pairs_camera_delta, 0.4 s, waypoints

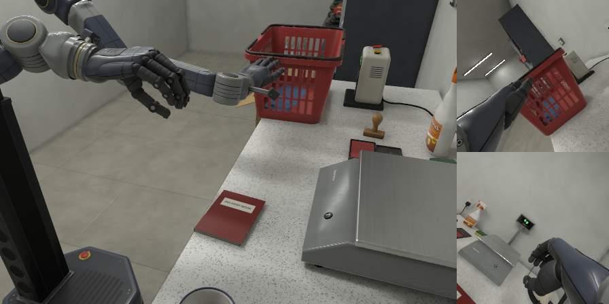R -92 -80 596, 61 72 33, 77 -47 -43, 27, tips 15 26 125, 21 68 125, 4 68 125, -13 69 122, -27 71 109. L 110 -176 1070, 29 36 89, -34 90 -26, 31, tips 55 -104 74, 27 -144 97, 4 -155 100, -18 -145 98, -39 -119 90. Camera 550, -1 -85 -52

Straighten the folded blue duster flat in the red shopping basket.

R: position x=+1 y=+0 z=+1 grip=+1 thumb thumb_x=+0 thumb_y=+0 thumb_z=+0 index index_x=+0 index_y=+0 index_z=+0 middle middle_x=+0 middle_y=+0 middle_z=+0 ring ring_x=+0 ring_y=+0 ring_z=+0 little little_x=+0 little_y=-1 little_z=+0 | L: position x=+24 y=-16 z=+30 rotation rx=-0.5 ry=+0.0 rz=+0.2 grip=-1 thumb thumb_x=+0 thumb_y=+0 thumb_z=+0 index index_x=+0 index_y=+1 index_z=+1 middle middle_x=+1 middle_y=+2 middle_z=+3 ring ring_x=+0 ring_y=+0 ring_z=+0 little little_x=+0 little_y=-4 little_z=-5
